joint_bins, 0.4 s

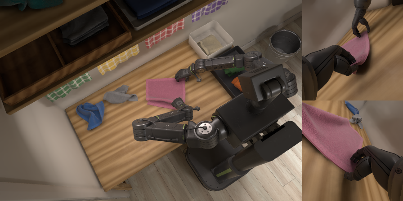R joints 49 21 -80 77 56 -35 -2, 520 22 814, 4 6 -100, 53 84 7, 42, tips 12 12 105, 18 67 105, 3 66 106, -11 67 102, -23 69 92. L joints 69 50 -125 131 -3 -71 106, 366 146 859, 9 -1 -100, -99 14 -9, 3, tips 15 -33 102, 18 -49 105, 3 -50 104, -10 -44 102, -24 -46 91. Torso joints 802. Base. Camera -59 452 2288, 36 -11 -93, -52 -85 -10

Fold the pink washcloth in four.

128 128 128 128 128 128 128 106 128 129 128 128 125 128 127 124 128 128 124 128 128 123 128 128 128 128 128 128 128 128 0 128 128 128 128 128 128 128 128 128 128 128 128 128 128 128 128 128 128 128
